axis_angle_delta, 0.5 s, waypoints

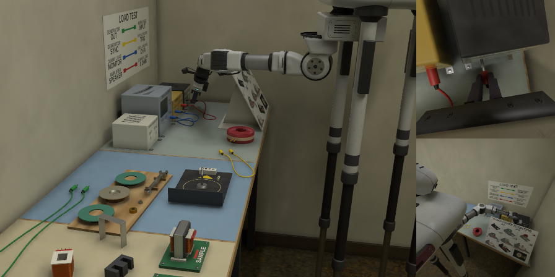R 732 -540 47, 27 -37 -89, -10 -93 36, 13. Base. Camera 515 1757 640, 6 -94 -33, -100 -7 1

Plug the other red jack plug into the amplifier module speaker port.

position: 1.4 -0.2 0.0; gripper: 0.0
base: 0.0 0.0 0.0
